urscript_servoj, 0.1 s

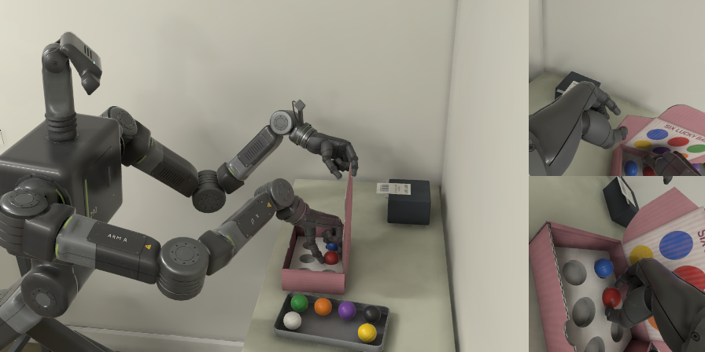R joints 79 2 -78 72 35 -64 27, 609 108 837, 28 -17 -95, 74 67 10, 24, tips 14 21 124, 14 75 126, 7 45 63, -10 43 56, -22 41 52. L joints 44 21 9 96 46 -75 48, 632 271 976, 37 -78 -50, -90 -43 0, 12, tips 15 -28 124, 15 -66 126, 7 -43 74, -10 -40 66, -21 -39 59. Torso joints 210. Base. Camera 746 -1181 1727, -19 87 -46, 98 19 -5
servoj([1.3859, 0.0268, -1.3648, 1.2505, 0.6097, -1.1123, 0.4690]) # right
rq_move(191) # right
set_thumb([0.014, 0.021, 0.124]) # right
set_index([0.014, 0.075, 0.126]) # right
set_middle([0.007, 0.045, 0.063]) # right
set_ring([-0.010, 0.043, 0.056]) # right
set_little([-0.022, 0.041, 0.052]) # right
servoj([0.7608, 0.3618, 0.1605, 1.6718, 0.8055, -1.3017, 0.8301]) # left
rq_move(223) # left
set_thumb([0.015, -0.028, 0.124]) # left
set_index([0.015, -0.066, 0.126]) # left
set_middle([0.007, -0.043, 0.074]) # left
set_ring([-0.010, -0.040, 0.066]) # left
set_little([-0.021, -0.039, 0.059]) # left
set_torso([0.210])
set_base([0.000, 0.000, 0.0000])

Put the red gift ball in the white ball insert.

servoj([1.3843, 0.0281, -1.3654, 1.2500, 0.6091, -1.1107, 0.4694]) # right
rq_move(174) # right
set_thumb([0.016, 0.014, 0.125]) # right
set_index([0.015, 0.077, 0.126]) # right
set_middle([0.007, 0.043, 0.070]) # right
set_ring([-0.010, 0.041, 0.062]) # right
set_little([-0.022, 0.040, 0.055]) # right
rq_move(222) # left
set_thumb([0.014, -0.027, 0.125]) # left
set_middle([0.007, -0.044, 0.073]) # left
set_little([-0.022, -0.039, 0.060]) # left
set_base([0.000, 0.000, 0.0001])
